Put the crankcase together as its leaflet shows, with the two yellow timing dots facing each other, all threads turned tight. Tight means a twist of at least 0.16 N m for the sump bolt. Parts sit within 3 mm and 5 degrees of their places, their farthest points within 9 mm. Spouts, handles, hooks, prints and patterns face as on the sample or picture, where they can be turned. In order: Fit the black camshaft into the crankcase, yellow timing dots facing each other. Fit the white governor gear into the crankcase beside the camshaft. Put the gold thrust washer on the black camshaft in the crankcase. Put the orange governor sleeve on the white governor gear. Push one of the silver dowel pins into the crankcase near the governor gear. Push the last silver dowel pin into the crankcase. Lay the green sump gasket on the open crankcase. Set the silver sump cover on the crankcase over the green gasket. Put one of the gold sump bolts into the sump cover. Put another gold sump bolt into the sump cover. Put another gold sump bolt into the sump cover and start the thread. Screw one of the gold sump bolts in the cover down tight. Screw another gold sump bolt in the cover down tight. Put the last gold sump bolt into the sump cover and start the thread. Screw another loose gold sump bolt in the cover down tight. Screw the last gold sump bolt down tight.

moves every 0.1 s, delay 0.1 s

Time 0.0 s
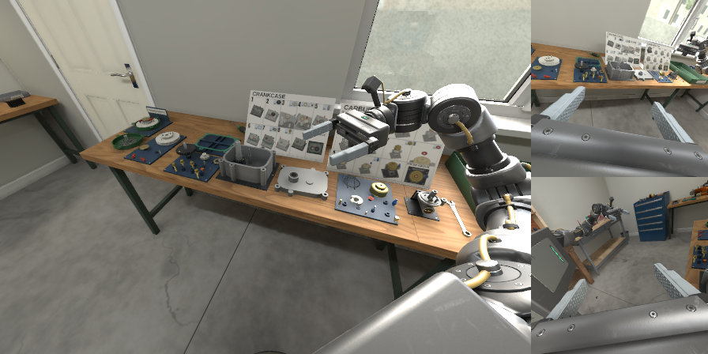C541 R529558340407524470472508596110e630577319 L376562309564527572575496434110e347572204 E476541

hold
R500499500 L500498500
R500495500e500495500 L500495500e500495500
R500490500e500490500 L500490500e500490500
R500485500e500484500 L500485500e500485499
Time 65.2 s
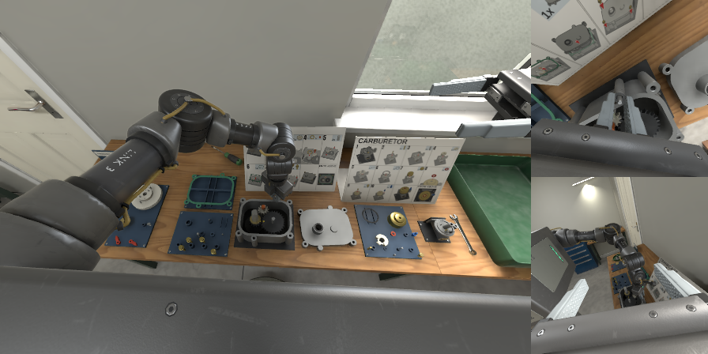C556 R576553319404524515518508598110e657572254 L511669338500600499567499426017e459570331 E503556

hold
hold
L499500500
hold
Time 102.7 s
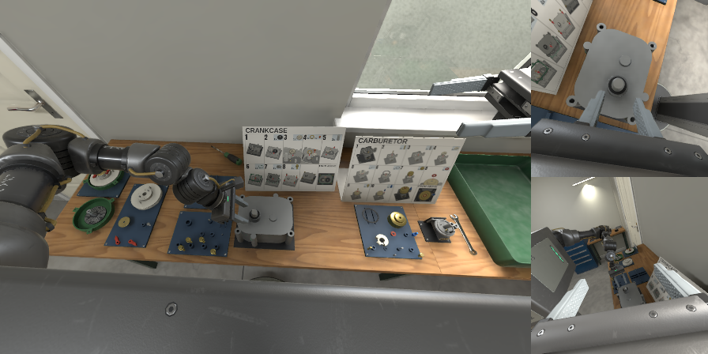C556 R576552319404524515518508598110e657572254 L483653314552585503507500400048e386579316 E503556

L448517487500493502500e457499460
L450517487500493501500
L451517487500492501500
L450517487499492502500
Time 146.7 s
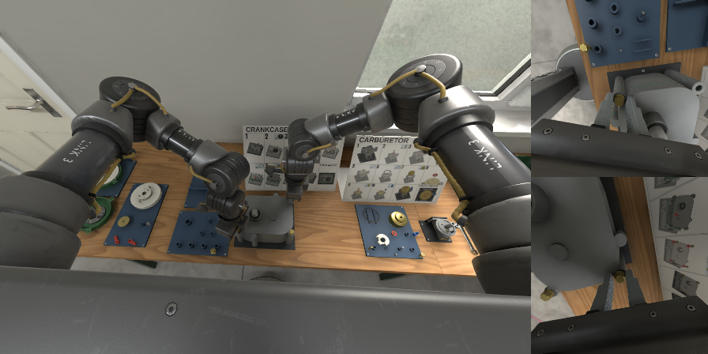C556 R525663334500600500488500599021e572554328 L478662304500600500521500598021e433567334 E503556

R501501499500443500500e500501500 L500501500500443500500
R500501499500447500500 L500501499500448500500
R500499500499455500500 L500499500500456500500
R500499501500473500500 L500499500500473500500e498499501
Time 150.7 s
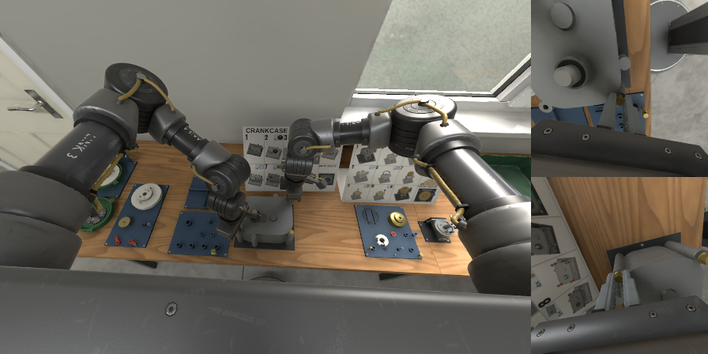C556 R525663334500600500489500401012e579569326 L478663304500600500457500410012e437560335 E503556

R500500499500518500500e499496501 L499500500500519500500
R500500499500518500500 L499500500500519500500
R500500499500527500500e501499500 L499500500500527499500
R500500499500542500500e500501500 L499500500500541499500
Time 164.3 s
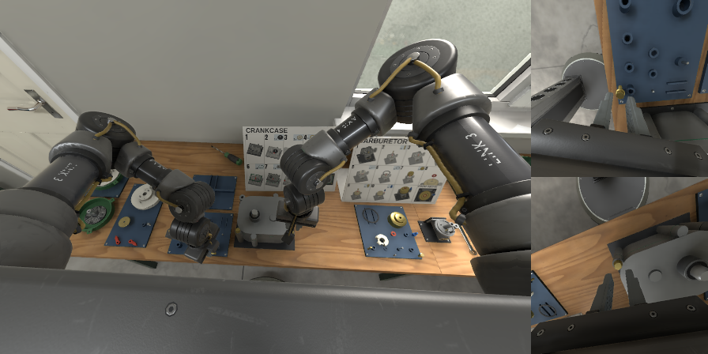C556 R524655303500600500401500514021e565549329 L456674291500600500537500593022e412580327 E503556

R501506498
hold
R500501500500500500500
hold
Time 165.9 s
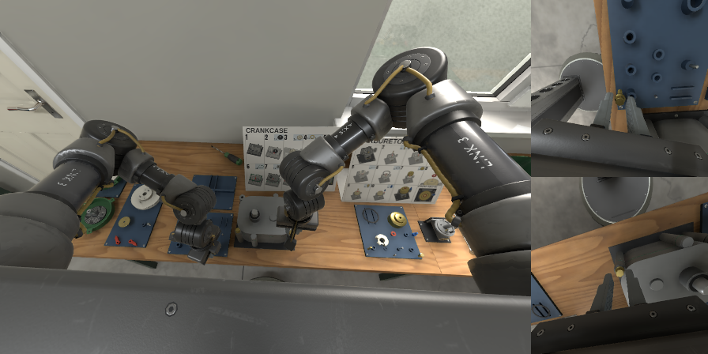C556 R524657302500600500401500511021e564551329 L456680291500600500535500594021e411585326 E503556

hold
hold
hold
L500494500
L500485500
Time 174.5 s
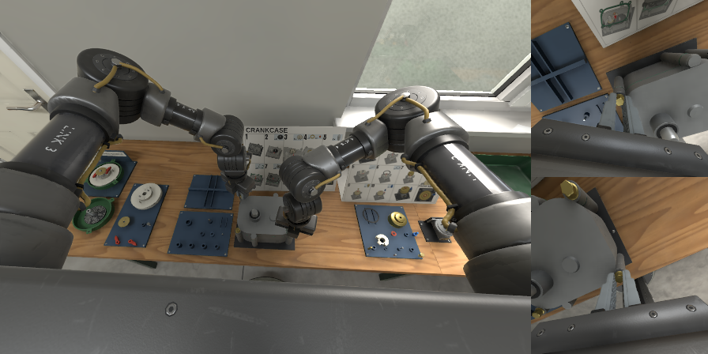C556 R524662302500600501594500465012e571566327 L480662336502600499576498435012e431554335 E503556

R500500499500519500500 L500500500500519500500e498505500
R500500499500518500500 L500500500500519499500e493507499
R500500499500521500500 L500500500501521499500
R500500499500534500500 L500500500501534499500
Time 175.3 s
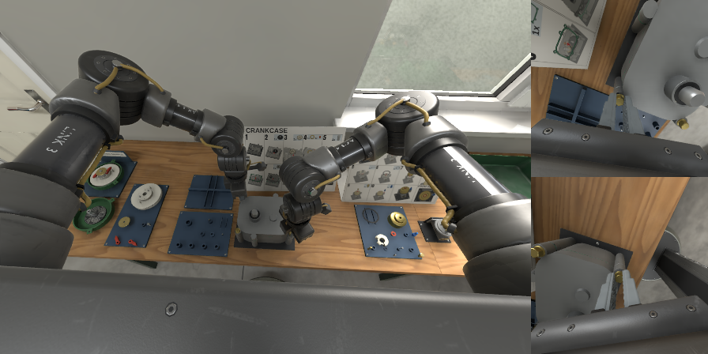C556 R524662302500600501538501408012e572568327 L480662336502600499504499400012e431554335 E503556

R500500499500519500500e498496501 L500500500501519500500
R500500499500519500500e495490502 L500500500500519500500e498503500
R500500499500521500500 L500500500500521500500e494508499
R499500499500533500500 L500500500501533499500
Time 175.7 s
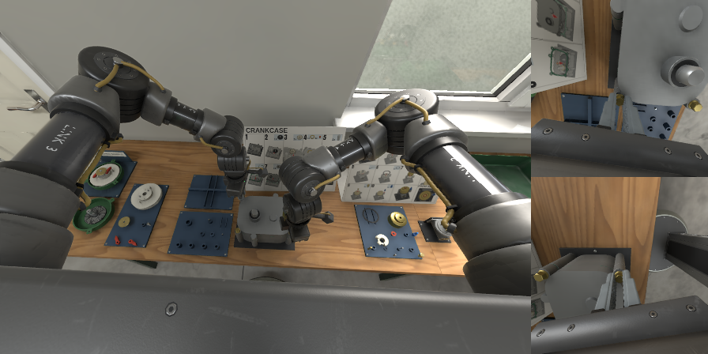C556 R524663302500600501511501401012e571567327 L480663336502600499476499403012e430555335 E503556

R500500499500547500500e502504500 L500500500501546499500e501499500
R500500499500550501500 L500500500501550500500e500498500
R500500500500543501500 L500500500501544500500
R500500500500526500500 L500500500501526500500
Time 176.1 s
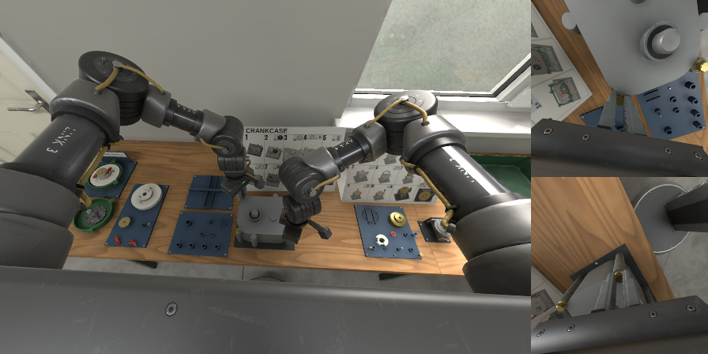C556 R524663302500600501451501413012e572569327 L480663336502600498424500435012e431555335 E503556

L500500500501510500500
hold
hold
R500500500500500500510 L500500500501500501510
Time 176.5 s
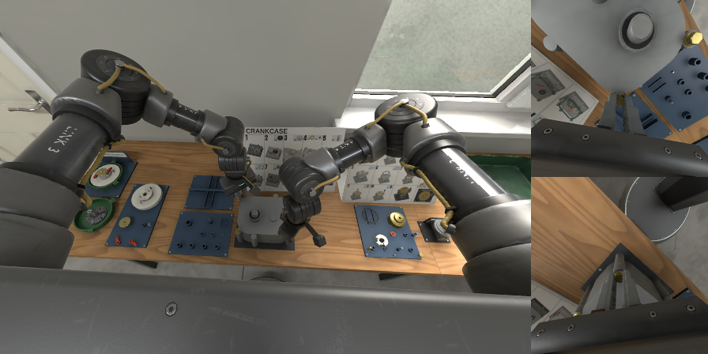C556 R524663302500600500438501422012e572569327 L480663336501600499415501448012e432554335 E503556

R500500500500497500509 L499500500501497502509
R500500500499483500500 L499500500501482501500
R500500500499466500500 L500500500501466501500
R499500500500453500500e496493502 L500500500500453500500
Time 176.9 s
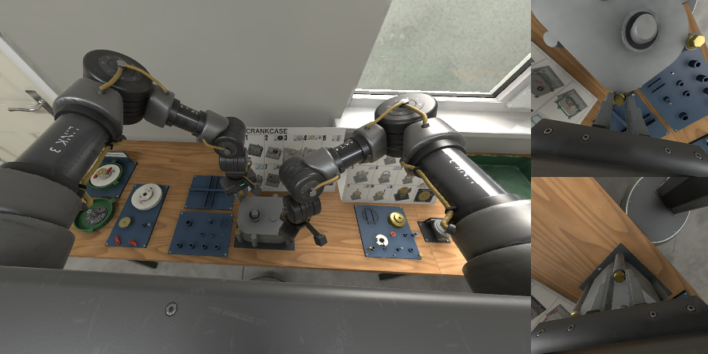C556 R523663302500600500451500413021e572569327 L479663337500600500424500435022e431556335 E503556

R499500499500445500500 L500500500500445500500
R500500499500442500500 L499500500500442500500
R500499500500442500500 L500500499500442500500
R500500500500442500500e497492502 L501500500500442500500
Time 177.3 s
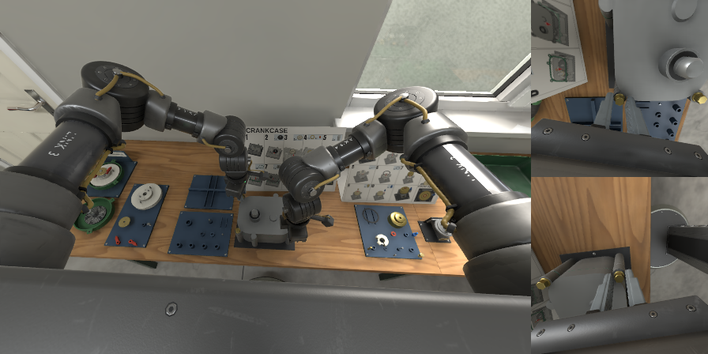C556 R524663302500600500527500404021e571566327 L480663337500600500492500400021e428561335 E503556

R500500500500441500500 L501500500500442500500
R500500500500442500500 L500500500500442500500
R500500500500442500500 L499500500500442500500e495510498
R500500500500442500500 L500500500500442501500
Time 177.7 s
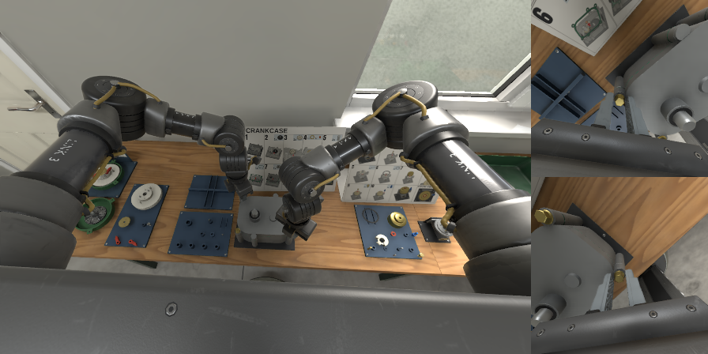C556 R523663302500600500585500447021e570564328 L480663337500600499561499421021e426565334 E503556

R500500500500442500500e495492501 L500500500500441501500
R500499500500441500500 L501500499501441500500e500501500
R500499500500442500500 L500500499501443500500
R500500499500442500500 L500499500500443500500e500501500
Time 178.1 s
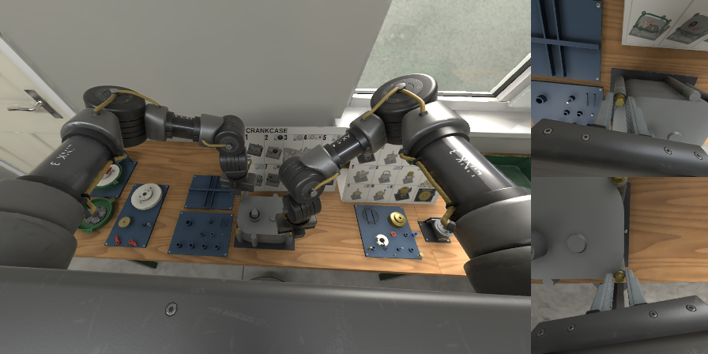C556 R523662302500600500593500537021e567560328 L480663336500600500600500503021e425568333 E503556

R500500500500442500500 L500500500500442500500e500499500
R500500500500442500500 L500500500500441500500
R500500500500442500500e495492501 L501500500500441500500e503496501
R500500499500441500500 L500500500500441500500
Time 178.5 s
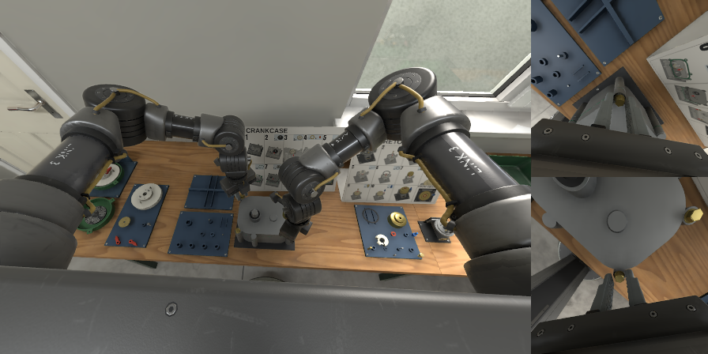C556 R523663302500600500545500589021e566558328 L480663336500600500573500569021e425569333 E503556

R500500500500441500500 L500499500500442500500e500500500
R500500500499442500500 L499500499500442500500e500500500
R500500500500442500500e503502500 L500500500500442500500
R501500500500442500500 L501500500500442500500e500500500
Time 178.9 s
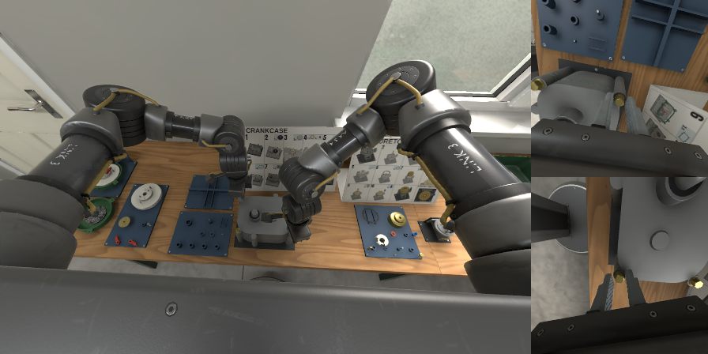C556 R523663302500600500463500593021e564555329 L480663337500600500498500600021e425568333 E503556

R501500500500443500500 L500500500500443500500e502497501
R500499500500447500500 L500499500500447500500
R500499499500456500500 L500500500500456500500
R500500499500473500500 L499500500500473500500
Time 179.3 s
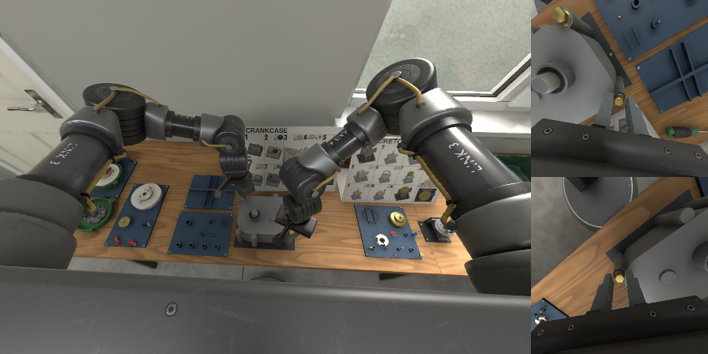C556 R523662302500600500405500530021e563554329 L480662336500600500421500561021e425569333 E503556

L500500500
R500500500
hold
hold
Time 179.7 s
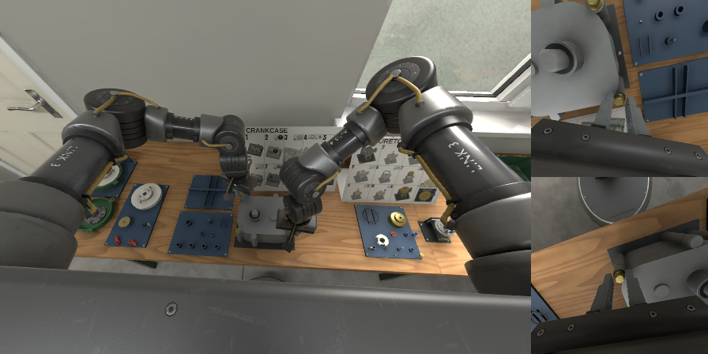C556 R524662302500600500401500515021e563554329 L480663337500600500412500548021e425570333 E503556

R500500500500502499479 L500500499500501500479
R500500500500503499500 L499500500500503500500
R499500500500506500500 L500500500500506500500
R500500500500510500500 L499500500500511500500
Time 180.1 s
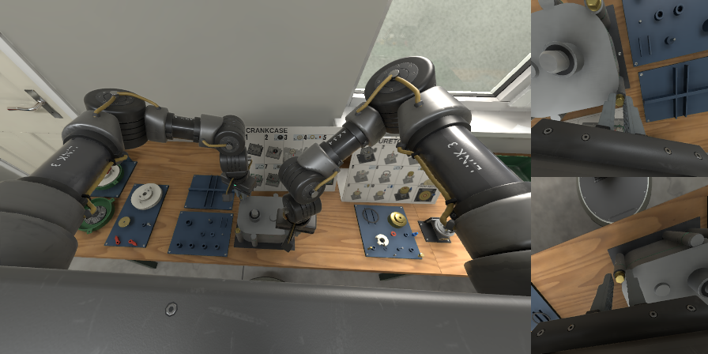C556 R524662302500600500402500518013e563554329 L480663336500600500414500550012e425570333 E503556

R500500500500523500500 L499500500500523500500
R500500500500536500500 L499500500500536500500e503491502
R500500500500547500500 L500500500500547500500
R500500500500553500500 L500500500500554500500
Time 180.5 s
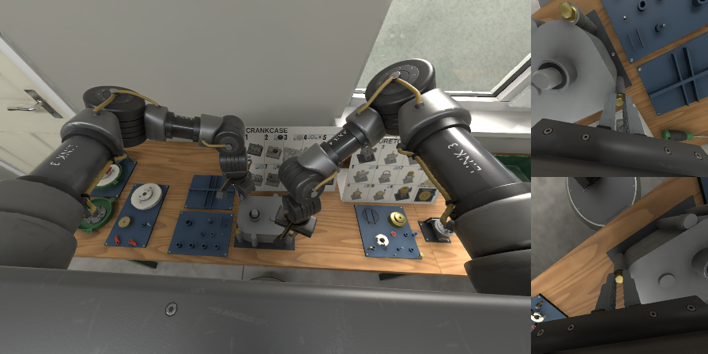C556 R523663302500600500416500554012e564556329 L480663336500600500439500580012e426567334 E503556

R500500500500556500500 L500500500500556500500e507486503
R500500500500558500500 L500500500500557500500
R501500500501557500500 L499500500500557500500
R501500500501557500500e504505500 L499500500500558500500
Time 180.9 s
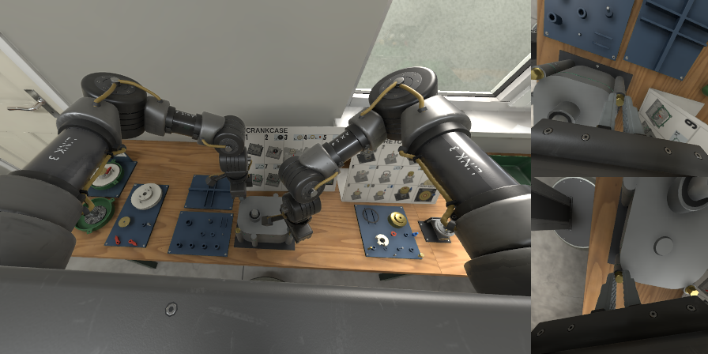C556 R523662302500600500471500596012e567559328 L480663337500600500505500600012e427562335 E503556

R501500499500557500500 L499500500500557500500
R501500499500558500500 L499500500500557501500
R501500499500557500500 L499500500500557501500e508486501
R501500499500554500500 L499500500500555500500
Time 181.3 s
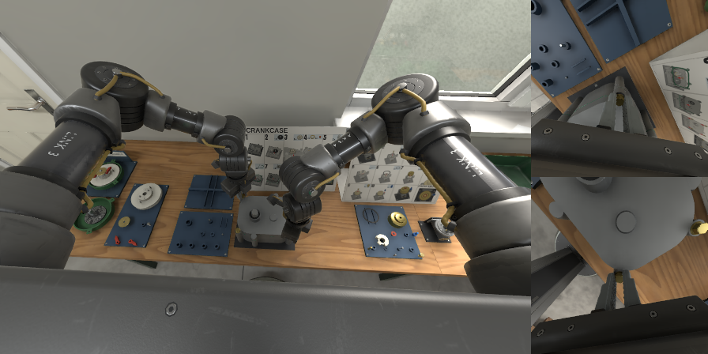C556 R523662302500600500550500586012e569561328 L480663336500600500577500564012e430558335 E503556

R500500499500542500500 L499500500501543500500
R500500499500528500500e500501501 L499500500501528500500
R500500499500521500500 L499500500500520500500
R500500499500519500500 L499500500500519500500e498503500
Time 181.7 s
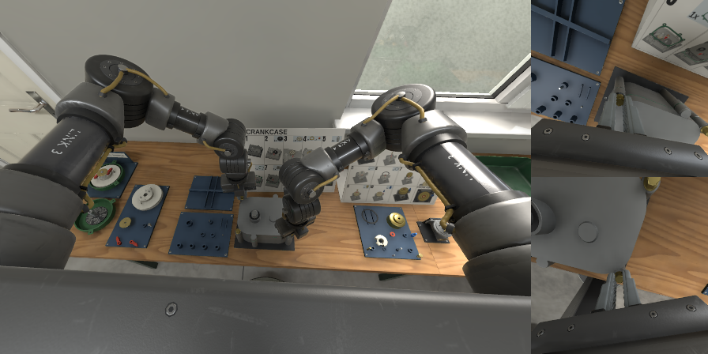C556 R523664302500600500591500542012e569565328 L480664336500600500600500507012e432556335 E503556

R500500499500519500500 L499500500500519500500
R500500499500521500500 L499500500500521500500
R500500499500534500500 L499500500500533500500e500500500
R500500499500548500500 L499500500500547500500e500501500
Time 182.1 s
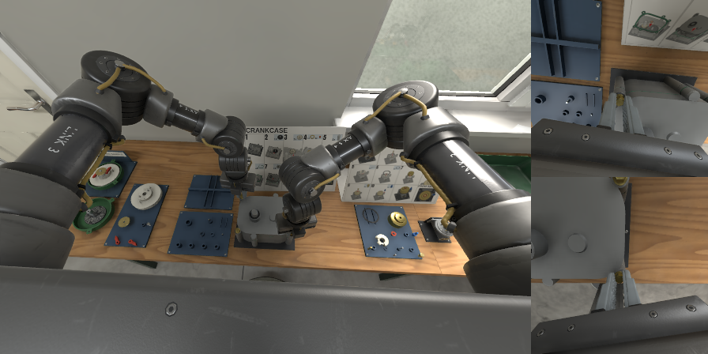C556 R523662302500600500600500508012e570565328 L480663336500600500596500473012e432555335 E503556

R500500499500555500500 L499500500500555500500e500499500
R500500499500554500500 L499500500500554500500e500501500
R500500499500542500500 L499500500500542500500
R500500499500528500500 L499500500500528500500
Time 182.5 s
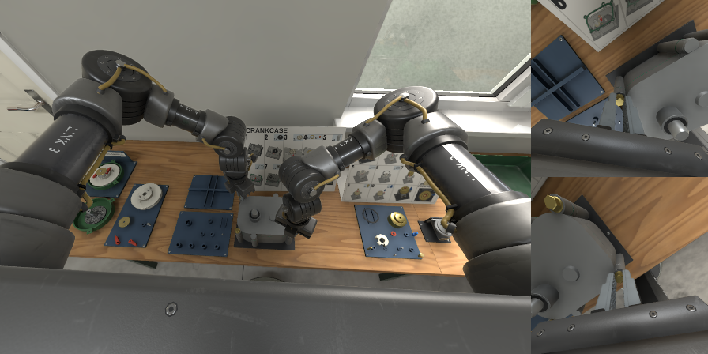C556 R523663302500600500583500445012e571567327 L480663336500600500559500419012e432555335 E503556

R500500499500520500500 L499500500500521500500
R500500499500519500500 L499500500500519500500
R500500499500519500500 L499500500500519500500e499503500
R500500499500521500500 L499500500500521500500e497508500
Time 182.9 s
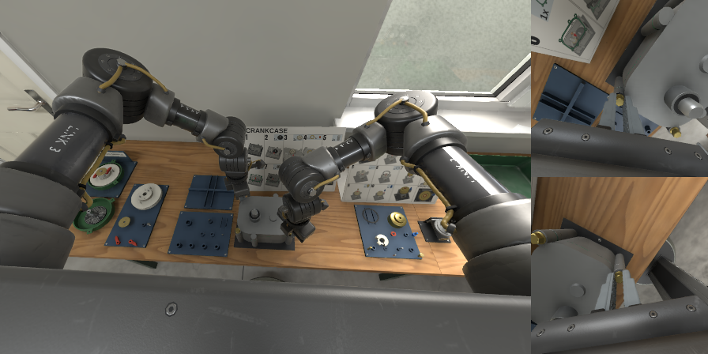C556 R523663302500600500556500417012e572568327 L480663336500600500524500403012e432554335 E503556

R500500499500534500500 L499500500500534500500
R500500499500545500500e502502499 L499500500500545500500e499502501
R499500499500540500500e499495501 L499500500501540500500
R499500499500528500500e495490502 L499500500501528500500
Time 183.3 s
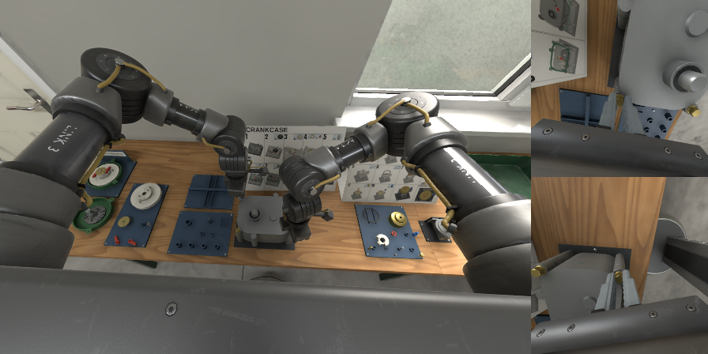C556 R523662302500600500516500401012e572569327 L480662336500600499481499402012e432554335 E503556

R499500499500521500500 L499500500500521500500
R500500499500519500500 L499500500500519500500
R500500499500518500500 L499500500500518500500
R500500500500520500500 L499500500500520500500e499504500
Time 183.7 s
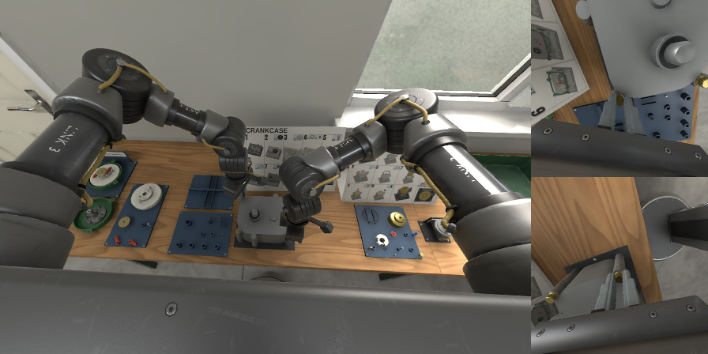C556 R523663302500600500480500402012e571567327 L480663336500600500448500415012e432554335 E503556

R500500500500528500500e501501500 L499500500500529500500e497506499
R500500500500534500500 L499500500500534500500
R500500500500525500500 L499500500500524500500
L499500500500510501500
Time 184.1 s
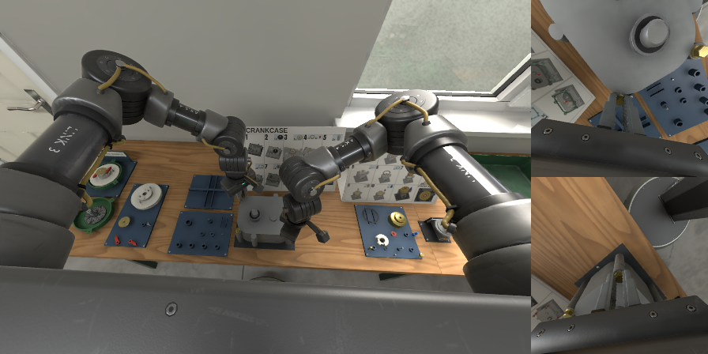C556 R524663302500600500441500419012e572568327 L480663336500600500417500445012e432554335 E503556

hold
hold
R500500500500500500510 L499500500500500500510
R500500500500497500509 L499500500500497500509
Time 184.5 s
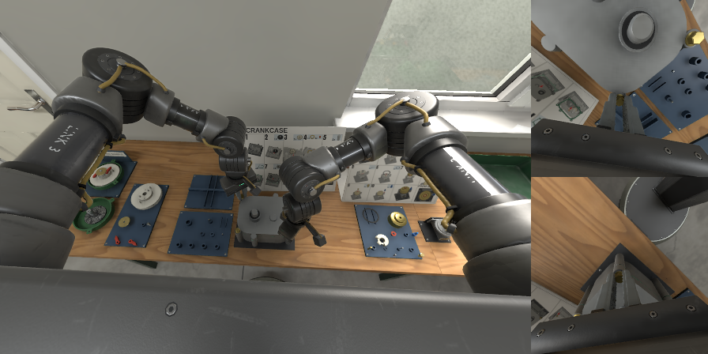C556 R524663302500600500438500422012e572568327 L480663336500600500414500448012e432554336 E503556

R500500500500482500500 L499500500500482500500
R499500500500466500500 L500500500500465500500
R499500499500453500500e495494501 L500500500500452500500
R500500500500446500500 L501500500500446500500
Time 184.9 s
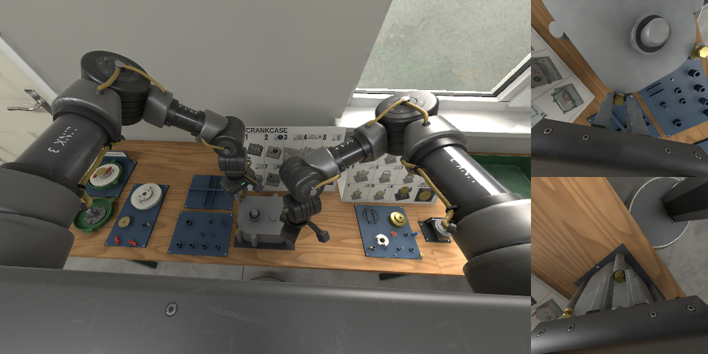C556 R523663302500600500466500406021e572567327 L480663336500600500436500423021e430557335 E503556

R500499500500442500500 L501499500500442500500
R500500500500441500500e494492501 L500500499500442500500
R500500499500442500500 L500500500500442501500
R500500500500442500500 L500500500500442501500
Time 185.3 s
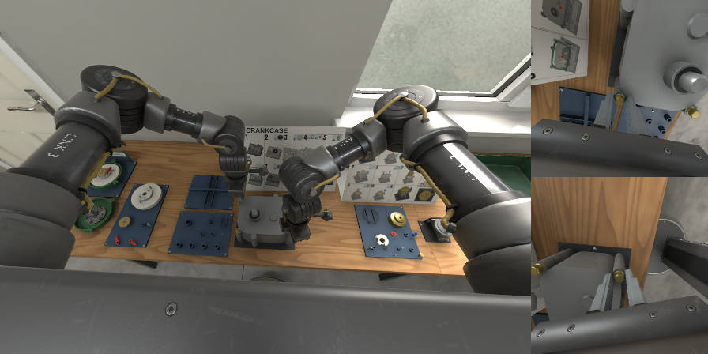C556 R524663302500600500546500411021e570564328 L480663336500600500513500401021e427562334 E503556

R500499500500442500500 L500500500500442500500
R501500500500442500500e496492501 L500500500500442500500
R500500500500441500500 L500500500500441500500
R500500500500441500500 L500500500500441500500e497509498
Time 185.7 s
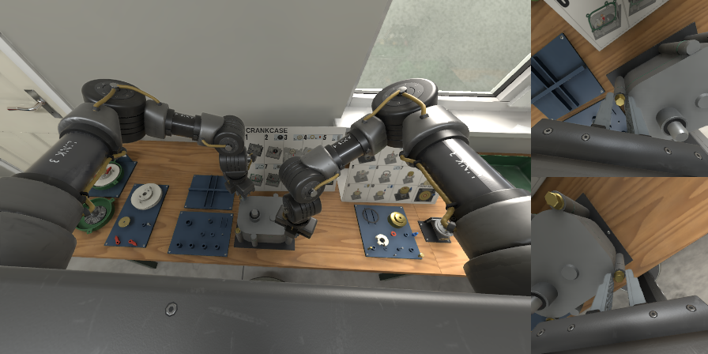C556 R524663302500600500594500465021e569562328 L480663337500600499576500435021e426566334 E503556

R500500500500442500500 L500500499500442500500e501500500
R500500500500442500500 L500500500500442501500
R500500500500442500500 L501500500500442501500e503497501
R500500500500441500500 L500500499500441500500e502497501
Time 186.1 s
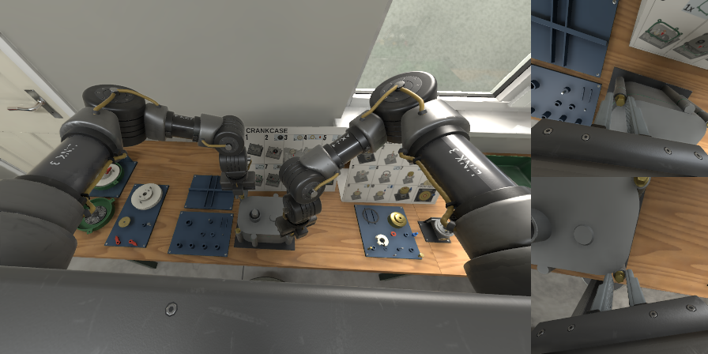C556 R524663302500600500589500546021e567560328 L480663337500600500599500513021e425569333 E503556

R500499500500441500500 L500499500501442500500
R500499499500442500500e493491500 L500500500500442500500e500500500
R500500499500442500500 L500500500500442500500
R500500500500442500500 L500499500500442500500e500499500
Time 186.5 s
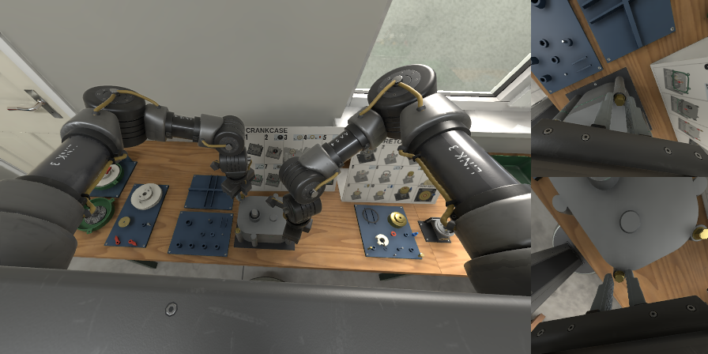C556 R524663302500600500524500597021e565557328 L480663336500600500556500583021e425568333 E503556

R500500500499442499500e503504500 L500500499500442500500e501497501
R500500500499442499500 L500500500500442500500
R500500499500442500500 L501500500500442500500e501500500
R500499500500443501500 L500500500500442500500e501499500
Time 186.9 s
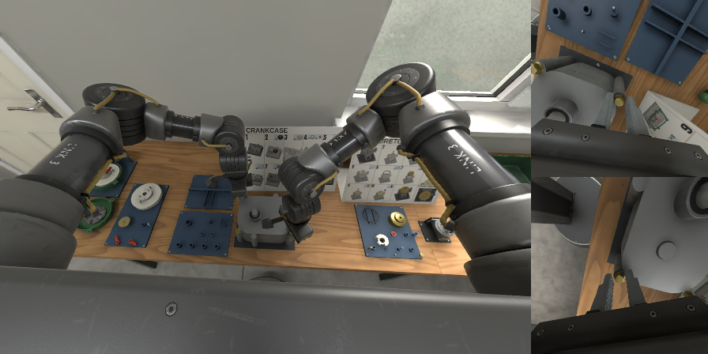C556 R523663302501600500436501577021e564556328 L480663336500600500467500594021e425568333 E503556

R500500500500448500500 L500500500500448500500
R500500500500455500500 L500501499500455500500
R500500500500473500500 L500500500500473500500
hold
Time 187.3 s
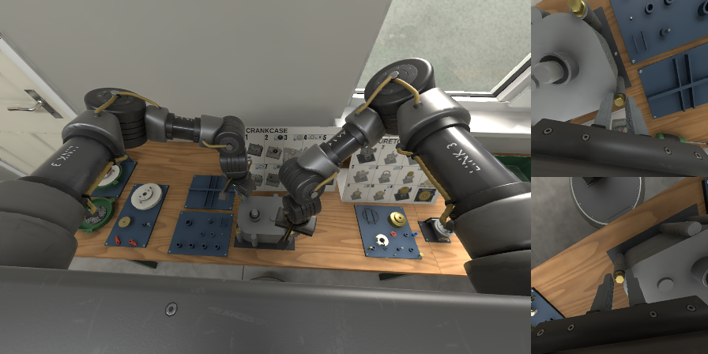C556 R524663302500600500402500518021e563555329 L480663337500600500414500551021e425571333 E503556

hold
R500500500500500500500
hold
hold
R500500500500502500479 L499499500500501500479
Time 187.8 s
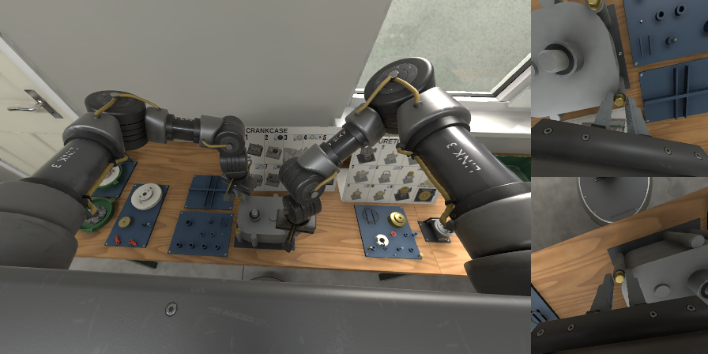C556 R524663302500600500401500515021e563555329 L480663336500600500412500548021e425571333 E503556

R500500500500503500500 L500499500500503500500
R500499500500506500500 L500500500500506500500
R500499499500510500500 L499500500500511500500
R500499499500523500500 L499500500500523500500
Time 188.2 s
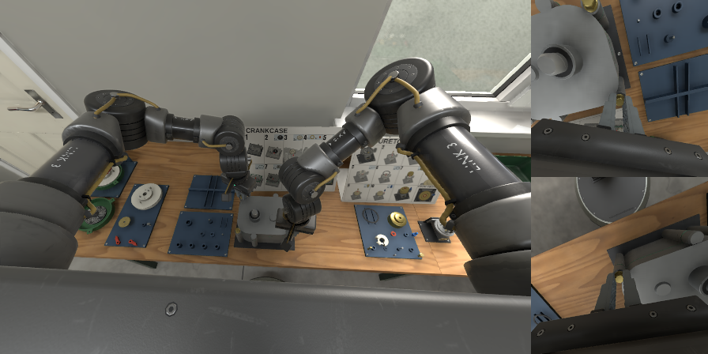C556 R523663302500600500402500521012e563555329 L480663336500600500415500553012e424570333 E503556

R500499499500536500500 L499500500500536500500e503491502
R500499499500547500500 L500500500500547500500
R500499499500554500500e503503500 L500500500500554500500
R500499499500557500500 L500500500500557500500
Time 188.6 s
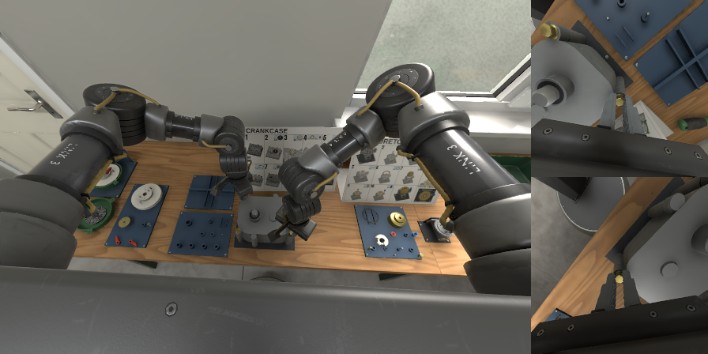C556 R523663302500600500435500576012e564557328 L480663336500600500466500594012e426567334 E503556

R500499499500557500500 L500500500500557500500e507486503
R500499499500557500500 L500500500500557500500
R500499499500557500500 L500500500500557500500
R500499499500557500500 L500500500500557500500
